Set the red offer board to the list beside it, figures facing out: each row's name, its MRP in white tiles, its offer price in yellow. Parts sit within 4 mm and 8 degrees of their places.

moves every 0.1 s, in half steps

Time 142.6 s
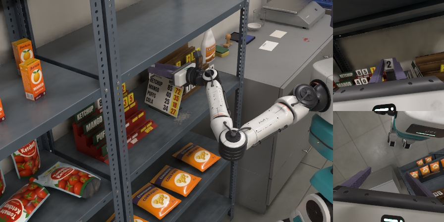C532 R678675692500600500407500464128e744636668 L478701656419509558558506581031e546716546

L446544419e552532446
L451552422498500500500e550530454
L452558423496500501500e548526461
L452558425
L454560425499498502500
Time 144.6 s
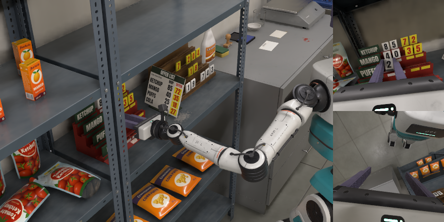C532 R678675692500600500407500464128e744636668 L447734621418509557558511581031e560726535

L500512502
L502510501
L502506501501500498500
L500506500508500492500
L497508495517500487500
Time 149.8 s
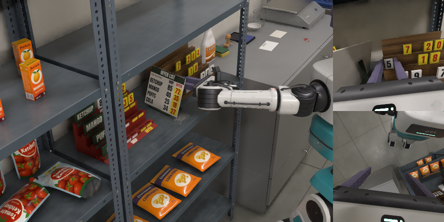C532 R678675692500600500407500464128e744636668 L503738700419509558558500581031e531701598

hold
hold
L500496500
L500478500
L502462500
L512464491
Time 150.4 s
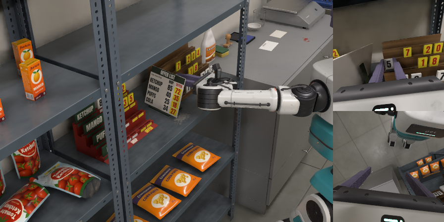C532 R678675692500600500407500464128e744636668 L503733700419509558558500581031e531700596

L519468485
L520464482
L514452482
L504430483
L494410485e501482463
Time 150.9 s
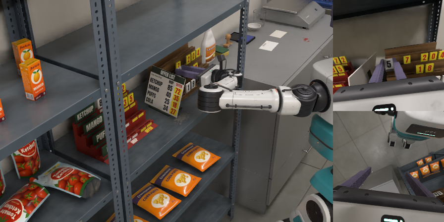C532 R678675692500600500407500464128e744636668 L507720695419509558558500581031e531697589

L484406477502500500500e503484454
L474412463e506494441
L463430445502500500500
L454450431504500499500
L445472421504500499500
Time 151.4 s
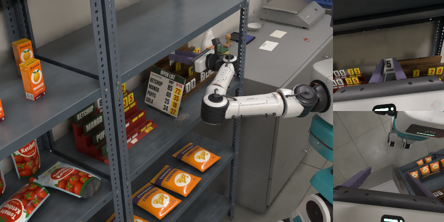C532 R678675692500600500407500464128e743636668 L499699683419509558558498581031e533699571

L441490414504500499500
L441502412504500499500
L441510412504500499500
L441520412503500497500
L443532415e554544435
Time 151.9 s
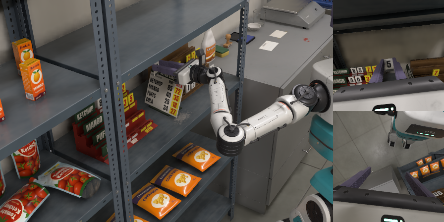C532 R678675692500600500407500464128e743636668 L482700659420509559559494581031e545712546

L446544419502498500500e554542443
L447556423504498499500e552532452
L451564428503500497500e549526459
L453566429e545524466
L453568429501500498500e539522474
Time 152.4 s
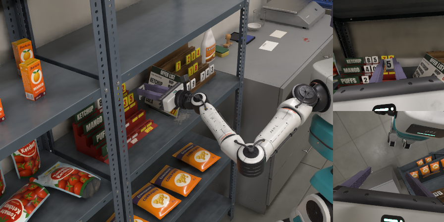C532 R678675692500600500407500464128e744636668 L468715638420508559558491581031e559721533

L454566433e532520481
L457558445501500498500
L461550460
L463538483
L468524502500498500500
